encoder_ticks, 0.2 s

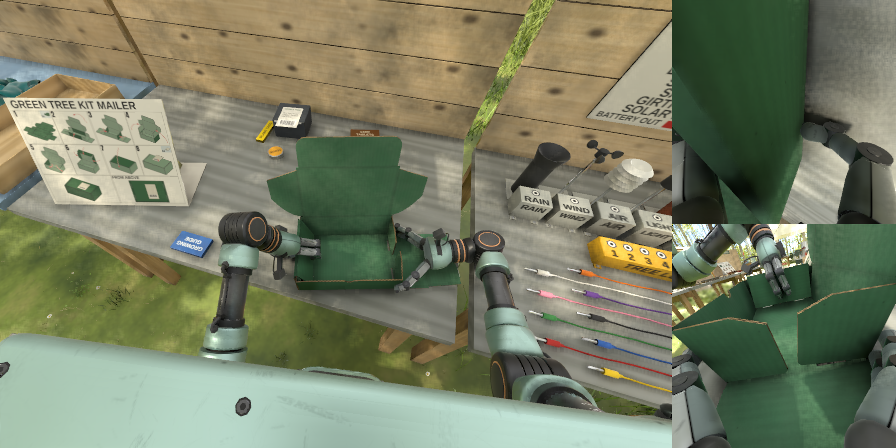R joints 14 11 65 88 -99 -4, 455 -97 33, -11 98 -18, 99 9 -14, 126, tips 0 -93 133, 12 99 131, -12 97 133. L joints -5 -4 116 19 -94 -83, 442 128 16, 26 -40 -88, 0 91 -41, 33, tips 0 25 128, 12 -26 130, -12 -24 129. Torso joints 711. Base. Head 7 56. Camera 123 8 660, 55 7 -83, 12 -99 0
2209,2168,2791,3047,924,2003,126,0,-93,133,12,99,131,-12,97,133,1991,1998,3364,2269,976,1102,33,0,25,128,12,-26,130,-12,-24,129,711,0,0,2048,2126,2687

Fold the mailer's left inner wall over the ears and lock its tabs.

2220,2163,2775,3039,913,1996,126,0,-88,136,12,96,134,-12,96,134,1991,2001,3367,2272,975,1103,16,0,20,127,12,-20,128,-12,-20,128,711,0,0,2048,2125,2687
